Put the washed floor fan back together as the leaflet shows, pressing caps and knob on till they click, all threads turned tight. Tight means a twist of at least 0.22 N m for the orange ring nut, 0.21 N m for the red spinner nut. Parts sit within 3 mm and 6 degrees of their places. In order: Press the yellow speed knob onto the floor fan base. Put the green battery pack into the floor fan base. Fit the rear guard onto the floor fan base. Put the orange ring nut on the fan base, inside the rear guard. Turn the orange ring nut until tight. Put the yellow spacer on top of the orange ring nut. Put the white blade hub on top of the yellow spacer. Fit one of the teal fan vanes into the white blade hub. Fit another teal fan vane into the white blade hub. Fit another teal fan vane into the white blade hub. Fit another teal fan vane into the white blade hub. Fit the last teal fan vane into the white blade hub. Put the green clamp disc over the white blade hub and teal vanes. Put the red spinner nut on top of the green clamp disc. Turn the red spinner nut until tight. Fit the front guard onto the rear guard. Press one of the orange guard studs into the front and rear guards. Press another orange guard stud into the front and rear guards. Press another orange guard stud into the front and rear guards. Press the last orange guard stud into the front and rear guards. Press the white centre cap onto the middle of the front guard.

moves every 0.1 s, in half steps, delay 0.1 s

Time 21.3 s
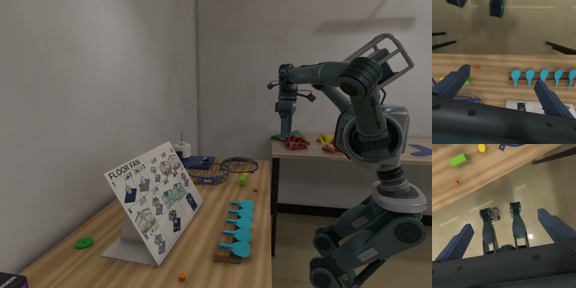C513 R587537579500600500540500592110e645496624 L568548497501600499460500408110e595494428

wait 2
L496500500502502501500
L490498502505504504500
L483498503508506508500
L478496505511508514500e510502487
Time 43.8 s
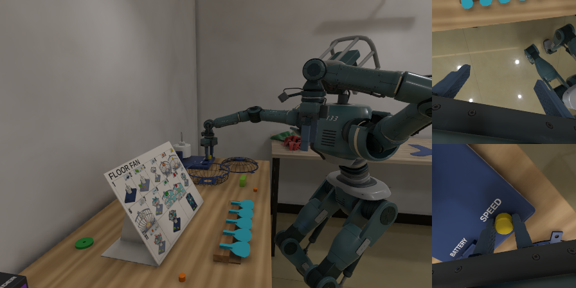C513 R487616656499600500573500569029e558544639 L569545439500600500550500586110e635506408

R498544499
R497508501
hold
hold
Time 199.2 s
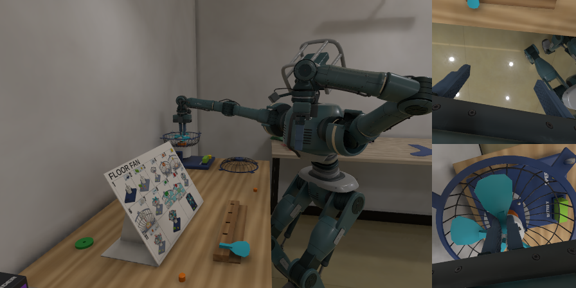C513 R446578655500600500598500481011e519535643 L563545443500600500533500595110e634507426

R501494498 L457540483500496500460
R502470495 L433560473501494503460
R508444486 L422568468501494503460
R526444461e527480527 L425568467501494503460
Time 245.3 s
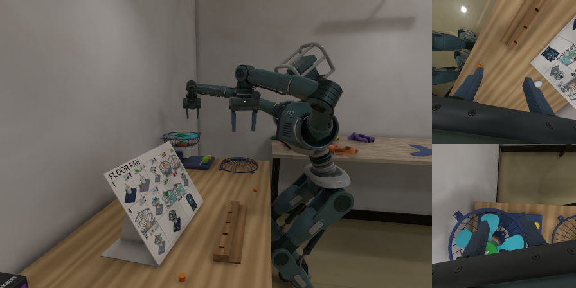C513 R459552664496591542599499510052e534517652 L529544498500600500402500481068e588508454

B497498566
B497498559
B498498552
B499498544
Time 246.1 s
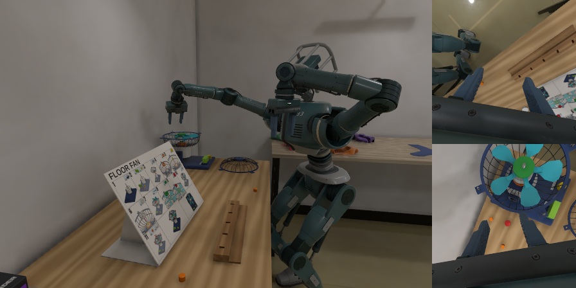C513 R442552612483591539591500541052e517517624 L559544476500600500413500451068e629508452

hold
hold
hold
hold
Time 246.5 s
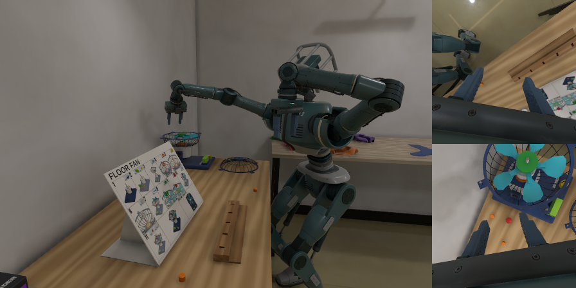C513 R441552610483591539591500542052e516517623 L560544475500600500413500450068e630507452

R501528498
R499558497
R497588497
R498606495
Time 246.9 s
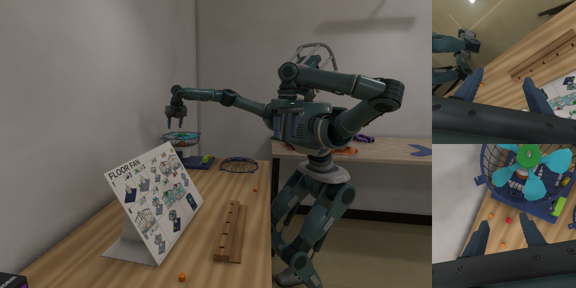C513 R441560610483591539591500542052e515518625 L560544475500600500413500450068e630507452

R501616494500498500500
R501614494
R501614494
R499616493
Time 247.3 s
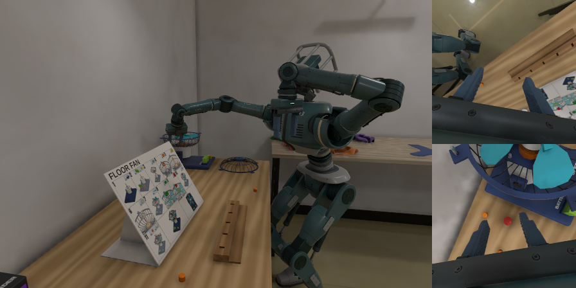C513 R441585608482590539591500542052e513527629 L560544475500600500413500450068e630507452

R499612493500498500500
R501606494
R500584496
R499558497
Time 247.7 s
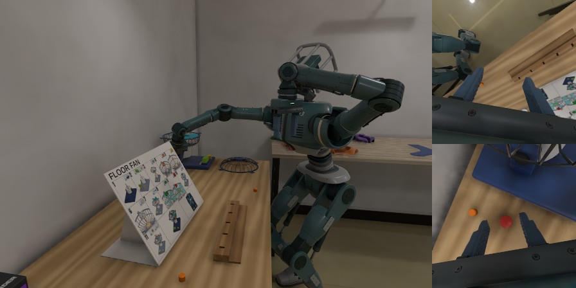C513 R441609607482590539590499543052e511539627 L560544475500600500413500450068e630507452

R500530500
hold
R500500500
hold
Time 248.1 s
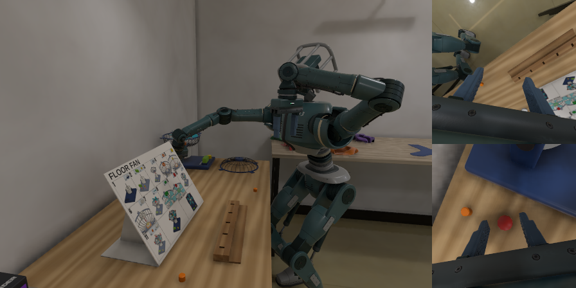C513 R441615607482590539590500543052e511544626 L560544475500600500413500450068e630507452

hold
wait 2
R500502500500500500492
R499506502
R497510501
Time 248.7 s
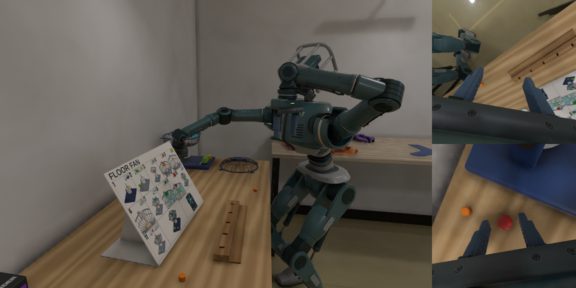C513 R441615607482591539590500543045e511544625 L560544475500600500413500450068e630507452

R497510501
R500510500497500501500
R500510500
R500510500500500500500
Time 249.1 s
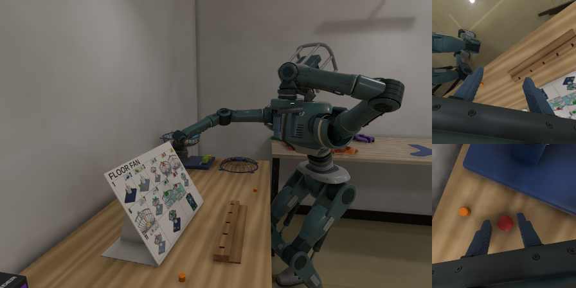C513 R440617607482591538590500543044e511545625 L560544475500600500413500450068e630507452

R501510498
R500510500
R500510500
R500510500
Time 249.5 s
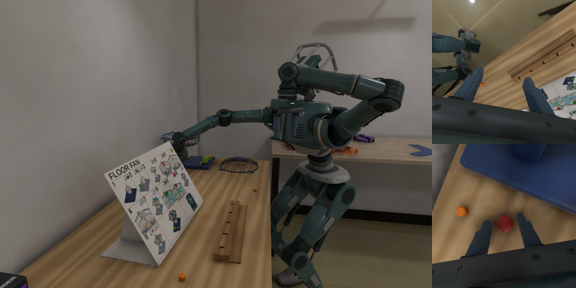C513 R440619607482591538590500543044e511547625 L560544475500600500413500450068e630507452

R500510500
R500510500
R500510500
R498510499
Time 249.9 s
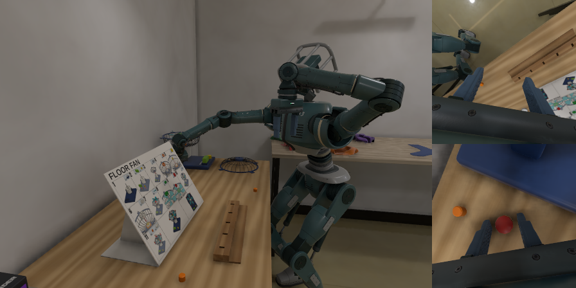C513 R441621607482591538590500543044e511548624 L560544475500600500413500450068e630507452

R498510499
R500500500
hold
hold
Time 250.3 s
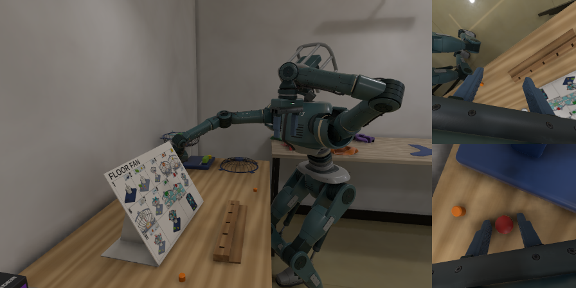C513 R440622607482591538590500543044e511549624 L560544475500600500413500450068e630507452

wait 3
R501498498
R501494498500500500460
R500494500500500500460
R500498500500500500460
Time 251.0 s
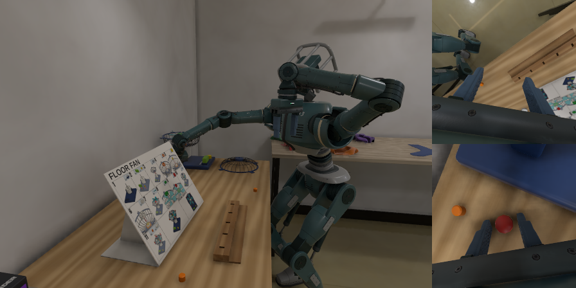C513 R441621607482591538590500543042e511548624 L560544475500600500413500450068e630507452

R498500499500500500468
hold
R500500500
hold
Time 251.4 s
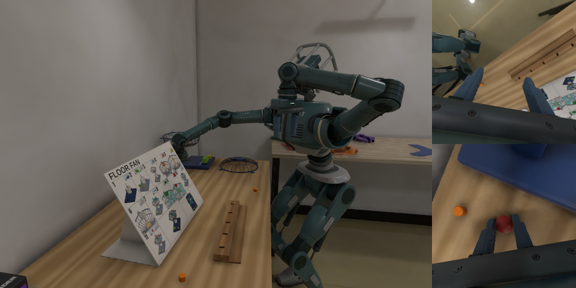C513 R440621607482591538590500543028e511548624 L560544475500600500413500450068e630507452

hold
hold
R500472500
R500440500
R500410500
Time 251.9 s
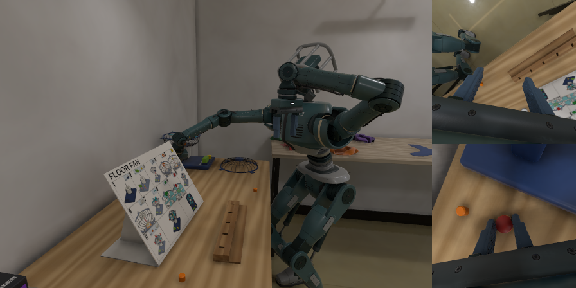C513 R440617607482591538590500543028e511547625 L560544475500600500413500450068e630507452

R500394500
R500384500
R500384500
R501384503
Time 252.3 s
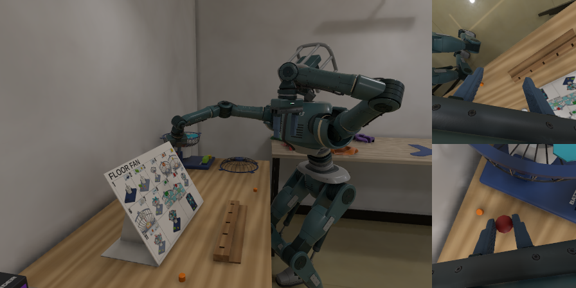C513 R440594607482591538590500543028e511535628 L560544475500600500413500450068e630507452

R501386507500496500500
R501390527500482500500
R503404552500468500500
R505430577500452500500
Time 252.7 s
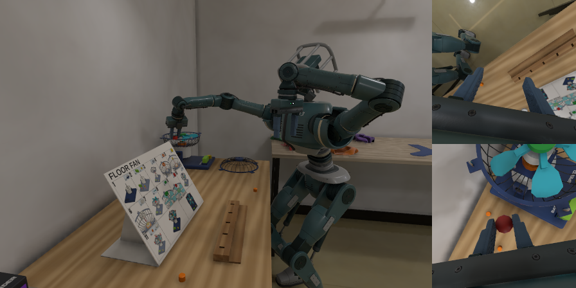C513 R441570611478591536586500551028e514524632 L560544475500600500413500450068e630507452

R506454595501440498500
R508470604501434498500
R509480607500430500500e556506625
R509496603500432500500
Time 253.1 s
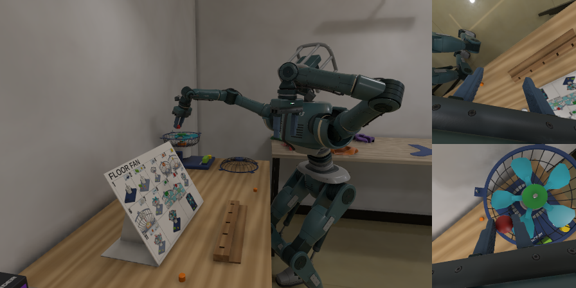C513 R442560631464591523555500584028e522518658 L560544475500600500413500450068e630508452

R510512596501438498500
R507534562501458498500
R503548528500480500500
R499534506
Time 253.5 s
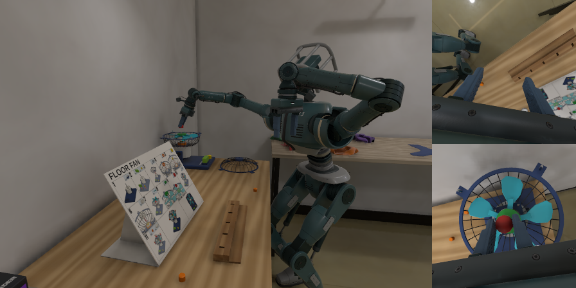C513 R444564648459591508519501598028e533525677 L560544475500600500413500450068e630508452

R500512500
hold
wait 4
R499502502
R499508502
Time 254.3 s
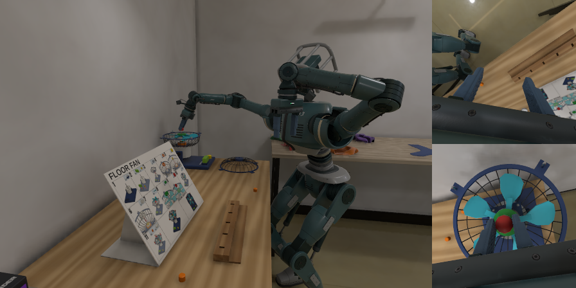C513 R444567648458591507518500598028e533526679 L560544475500600500413500450068e630508452

R501510503
R499510502502500501500
R500510500
R501512498
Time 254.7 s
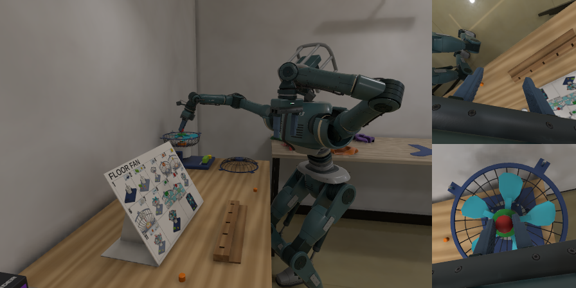C513 R444569649458591508518500598028e533527679 L560544475500600500413500450068e630508452

R500512500
R499514502
R500510500
R500500500
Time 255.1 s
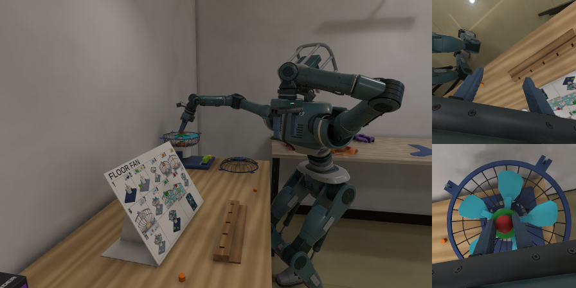C513 R444571649458590508518500598029e533528679 L560544475500600500413500450068e630508452

hold
hold
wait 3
R498500499500500500510
R498500499500500500509
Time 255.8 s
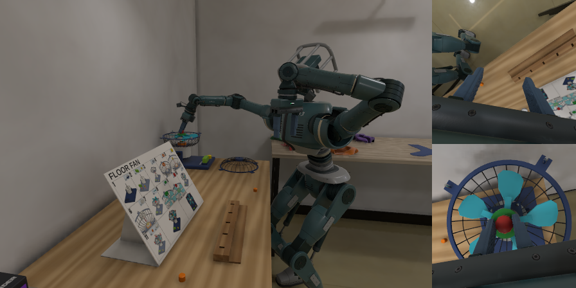C513 R444571649458590508518500598028e533528679 L560544475500600500413500450068e630508452

hold
hold
R502500501501500498500
R502502501498500486500
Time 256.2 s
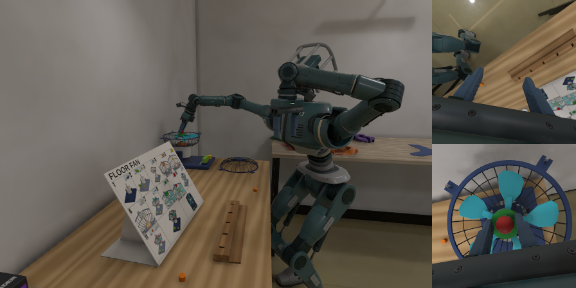C513 R444571649458590508518500598037e533528679 L560544475500600500413500450068e630508452

R502504501495500472500
R500504500494500460500
R502502501492500453500
R503500499493500457500
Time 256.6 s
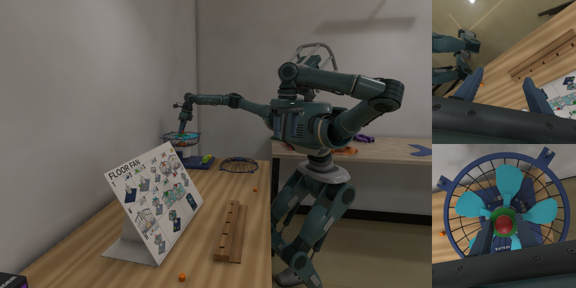C513 R444572649476597505518499598037e528526672 L560544475500600500413500450068e630508452

R503500499492500468500
R502502501497502483500
R502504501499502493463
hold
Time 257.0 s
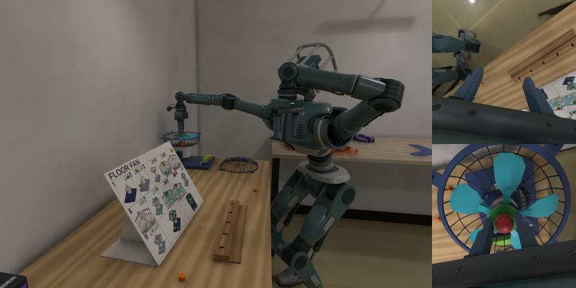C513 R445572648500600500518500598037e519527657 L560544475500600500413500450068e630508452

hold
hold
R499500502502502501500
R499500502502538501500
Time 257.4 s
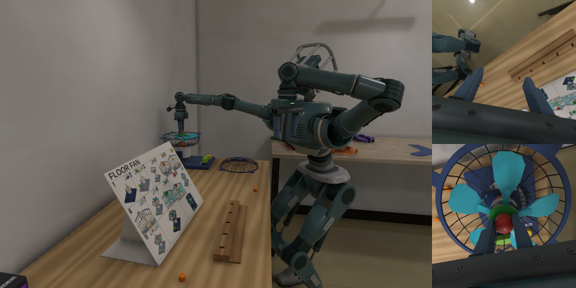C513 R445572648501600500518500598028e519527656 L560544475500600500413500450068e630508452

R499500502501586503500
R499500502502612501500
R500500500502616501500
R498500499502618501500
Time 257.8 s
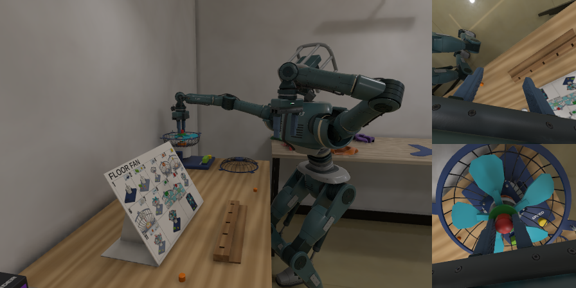C513 R445572648501600500565500576028e519527657 L560544475500600500413500450068e630508452

R498500499500616500500
R498500499499616502500e500494500
R498500499501618503500
R497500501502618501500
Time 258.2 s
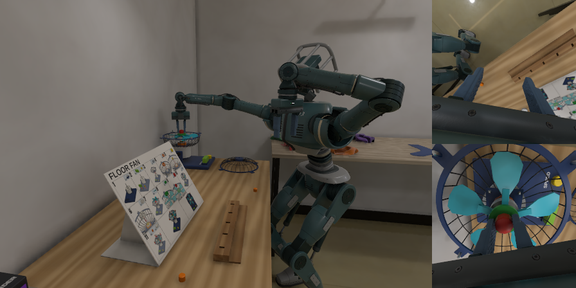C513 R445573648501600500600499499028e519527657 L560544475500600500413500450068e630508452

R497500501501618503500
R496500500501616503500
R496500500501616503500e502492496
R496500500501616503500
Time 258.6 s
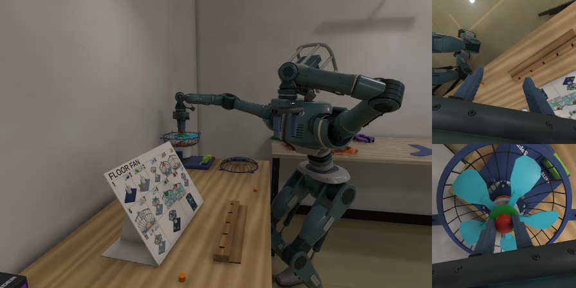C513 R445573648501600500555499417028e519526656 L560544475500600500413500450068e630508452

R496500500501620503500
R496500500501618503500
R495500502502616501500
R495500502502618501500
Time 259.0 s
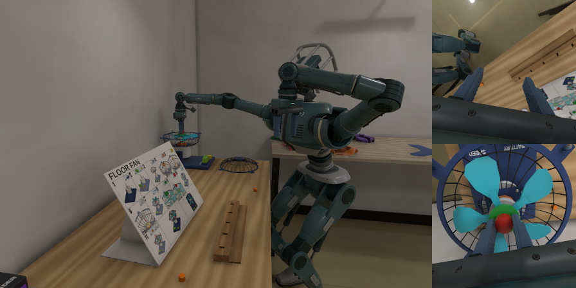C513 R445573648501600499482499402028e519525656 L560544475500600500413500450068e630508452

R497500503504618502500
R497500503504618502500
R497500503502616501500
R497500503502618501500
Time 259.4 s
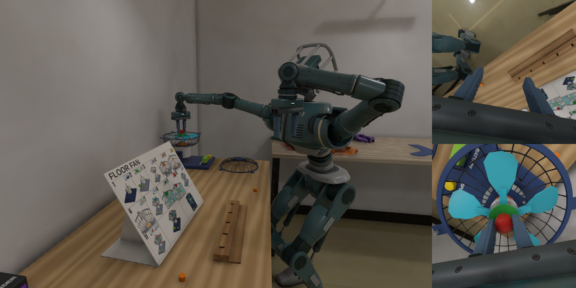C513 R445573648501600499413500451028e519525656 L560544475500600500413500450068e630508452

R497500503502620501500
R497500503502618501500
R497500503502616501500
R498500504502618501500
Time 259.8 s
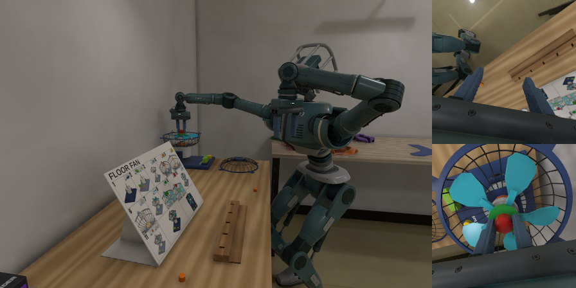C513 R445573648501600500406501535028e519524656 L560544475500600500413500450068e630508452

R498500504502616501500
R499500502502578501500
R499500502502532501500
hold
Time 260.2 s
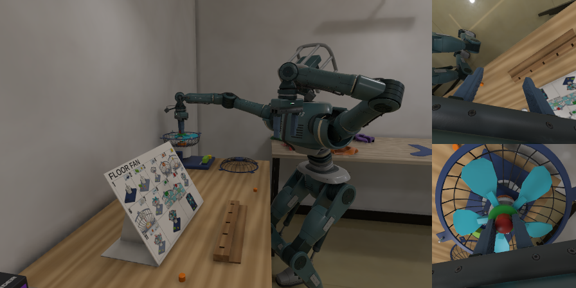C513 R445573648501600500457501590028e519524655 L560544475500600500413500450068e630508452

hold
R499500502502500501510
R499500502502500501509
hold
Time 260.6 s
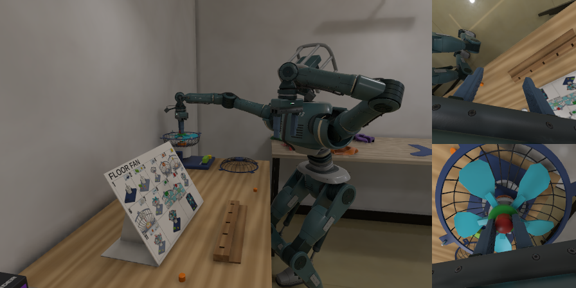C513 R445573648501600500459500591030e519524655 L560544475500600500413500450068e630508452

hold
R500500500500496500500
R500500500500464500500
R500500500500420500500
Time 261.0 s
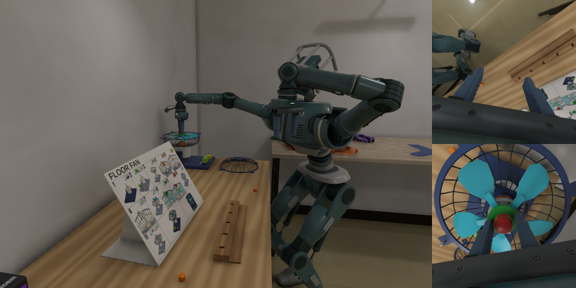C513 R445573648501600500458500591037e519524655 L560544475500600500413500450068e630508452

R500500500500394500500
R500500500498390499500
R500500500499390497500
R500500500501390498500
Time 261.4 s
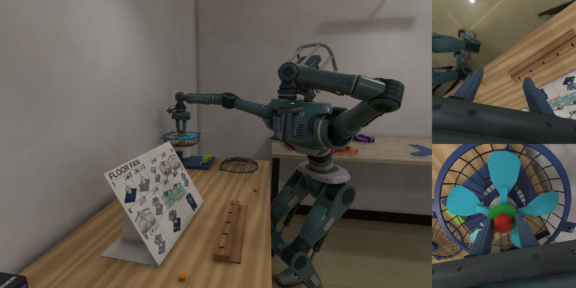C513 R445573648500600500410500544037e519525656 L560544475500600500413500450068e630508452

R498500499500390500500e501496498
R500500500500390500500
R500498500500388500500
R500500500500388500500
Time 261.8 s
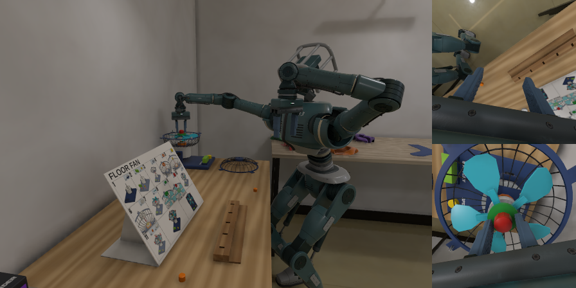C513 R445573648501600500406501465037e519525656 L560544475500600500413500450068e630507452

R500500500500390500500
R500500500500390500500
R500500500498390499500
R499500502501390498500
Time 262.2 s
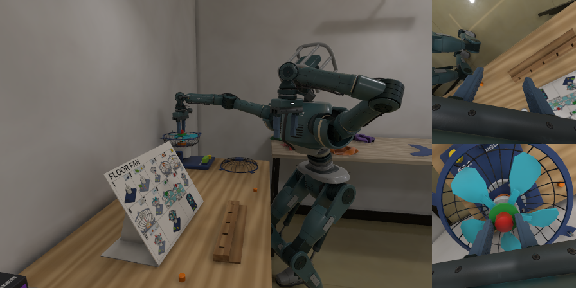C513 R445573648500600500463500407037e519526657 L560544475500600500413500450068e630508452

R499500502501390498500
R500500500500390500500
R500500500498390499500
R500500500498390499500
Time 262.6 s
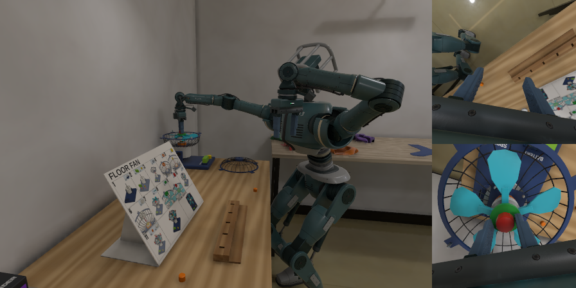C513 R445573649500600500543500410037e519527657 L560544475500600500413500450068e630508452

R500500500500388500500
R500500500500390500500
R500500500500390500500e500496500
R500500500500390500500
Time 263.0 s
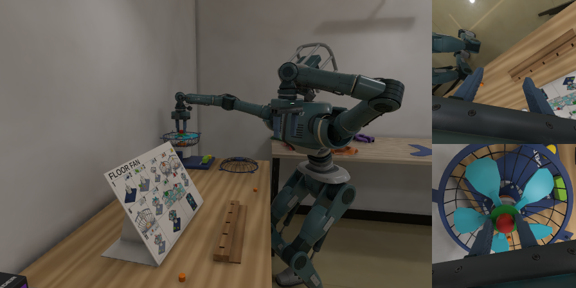C513 R445573649500600500598500480037e519527657 L560544475500600500413500450068e630508452

R500498500500388500500
R500500500501390498500
R500500500501388498500
R500500500500388500500
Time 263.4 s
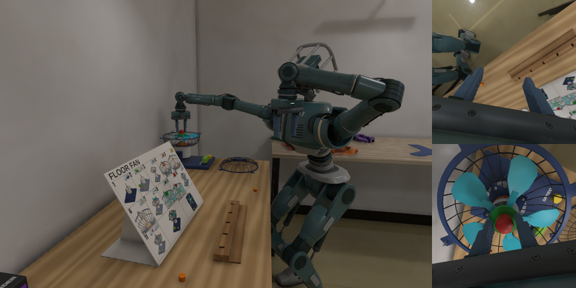C513 R445572649500600500587500549037e519527657 L560544475500600500413500450068e630508452

R501500503500390500500
R500500500501394498463
R501500498501428498500
R501500498500470500500
